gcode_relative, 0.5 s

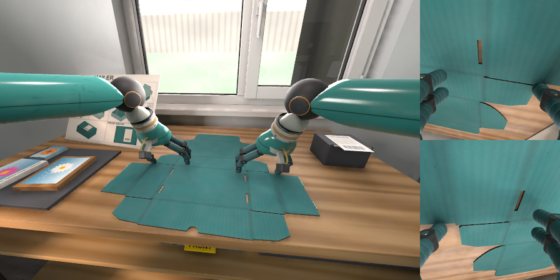R 604 -72 805, 39 20 -90, -14 98 15, 100, tips 0 -60 145, 12 58 147, -12 58 147. L 614 200 806, 41 -15 -90, 1 99 -15, 99, tips 0 59 145, 12 -58 146, -12 -58 146. Base. Head 8 24. Camera 199 13 1066, 90 13 -41, 14 -99 0

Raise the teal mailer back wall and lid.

T1 G91 G1 X-65.3 Y-18.0 Z0.2 A-1.6 B9.8 C0.4 S97.6
T1 M100 (thumb) 0.0 0.9 0.9
T2 G91 G1 X-82.4 Y-17.5 Z0.0 A0.1 B9.8 C-2.0 S99.0
